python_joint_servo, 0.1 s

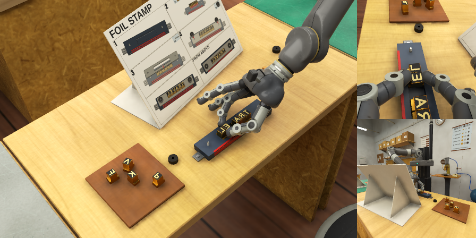R joints 26 84 53 121 5 -18 -6, 458 393 44, 15 78 -61, 99 -14 7, 15, tips 0 -20 175, 30 95 176, 0 18 177, -30 95 176. Torso joints 913. Camera -109 920 882, 58 -38 -72, -61 -79 -7
arm.servo_j([0.455, 1.466, 0.921, 2.110, 0.091, -0.306, -0.101])
arm.gripper.move(0.015)
arm.move_thumb(0.000, -0.020, 0.175)
arm.move_index(0.030, 0.095, 0.176)
arm.move_middle(0.000, 0.018, 0.177)
arm.move_ring(-0.030, 0.095, 0.176)
torso.move(0.913)

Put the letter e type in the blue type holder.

arm.gripper.move(0.000)
arm.move_thumb(0.000, -0.014, 0.173)
arm.move_index(0.030, 0.095, 0.177)
arm.move_middle(0.000, 0.010, 0.175)
arm.move_ring(-0.030, 0.095, 0.177)
